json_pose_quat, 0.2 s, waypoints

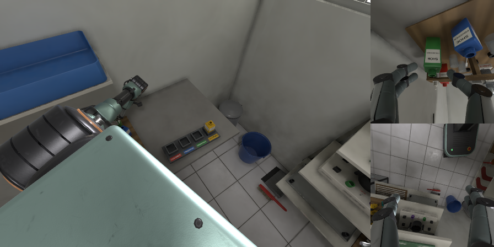R 374 -403 315, 0 0 -100, 0 100 0, 126, tips 0 -75 146, 12 74 147, -12 74 147. L 287 687 136, -51 42 -75, -63 -77 1, 57, tips 0 38 145, 12 -37 146, -12 -37 146. Base. Head 40 55. Camera 108 47 823, 44 37 -82, 64 -77 0
{"right": {"position": [0.374, -0.403, 0.315], "rotation": [0.001, 0.000, -1.000, 0.000], "gripper": 0.126, "thumb": [0.000, -0.075, 0.146], "index": [0.012, 0.074, 0.147], "middle": [-0.012, 0.074, 0.147]}, "left": {"position": [0.287, 0.687, 0.136], "rotation": [0.117, -0.881, 0.316, 0.333], "gripper": 0.057, "thumb": [0.000, 0.038, 0.145], "index": [0.012, -0.037, 0.146], "middle": [-0.012, -0.037, 0.146]}, "base": [0.000, 0.000, 0.000], "head": [0.696, 0.961]}

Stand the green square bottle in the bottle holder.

{"left": {"position": [0.283, 0.692, 0.132], "rotation": [0.121, -0.881, 0.311, 0.335], "gripper": 0.058, "index": [0.012, -0.036, 0.147], "middle": [-0.012, -0.036, 0.147]}, "head": [0.694, 0.961]}
